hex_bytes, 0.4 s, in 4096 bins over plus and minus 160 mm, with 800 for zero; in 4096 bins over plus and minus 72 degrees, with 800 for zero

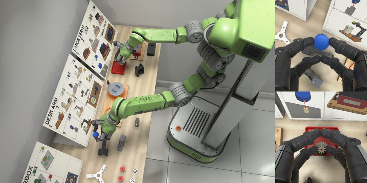R -152 1181 923, -51 86 5, 10 0 99, 0, tips 18 -7 146, 18 5 146, -18 15 146, -18 -14 147. L -219 1122 417, -51 85 -14, -27 0 96, 23, tips 18 20 146, 18 -19 146, -18 -7 142, -18 7 142. Base. Camera 1276, -2 86 50, 100 3 0

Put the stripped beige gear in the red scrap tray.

81F7F987B800800800FF8800800800800800800800800800800800800800800800800800800F01800800800800800800800800800800800800800800800
